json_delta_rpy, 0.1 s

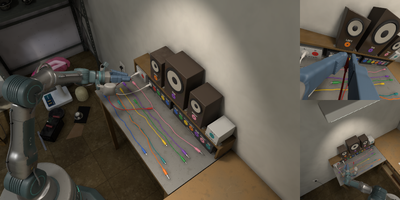R 584 404 211, 94 -5 -33, -1 -99 14, 9. Base. Camera 456 -517 1167, 16 60 -78, 95 -30 -3

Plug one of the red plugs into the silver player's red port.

{"arm": {"position": {"x": 0.9, "y": 19.9, "z": -21.9}, "rotation": {"roll": 0.0, "pitch": -0.2, "yaw": 2.8}, "grip": 0.00}}
